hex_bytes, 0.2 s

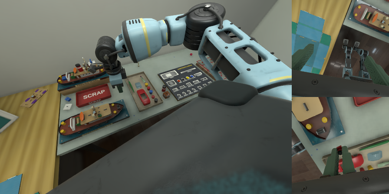R -132 388 327, 1 100 0, -28 0 96, 9. L -407 116 15, 0 100 0, 84 0 54, 110. Base. Head -32 54. Camera 518, 0 81 58, 100 0 0

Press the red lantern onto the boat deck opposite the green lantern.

A9274778F8047F78BEEFA800800800800800800000800800800800800
